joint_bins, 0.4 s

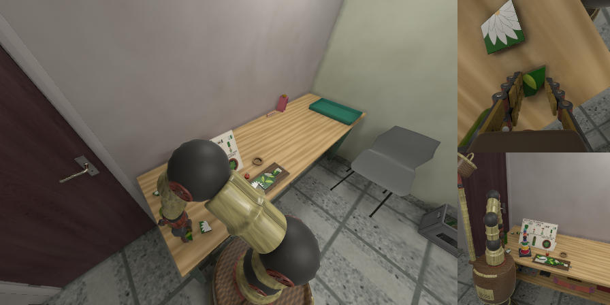R joints -21 -2 47 113 0 21 149, 378 135 29, 0 0 -100, -79 61 0, 38. Torso joints 176. Base. Camera 38 141 891, 54 -46 -70, -64 -77 0

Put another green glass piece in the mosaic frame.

129 114 121 135 130 139 116 63 126 128 128 128
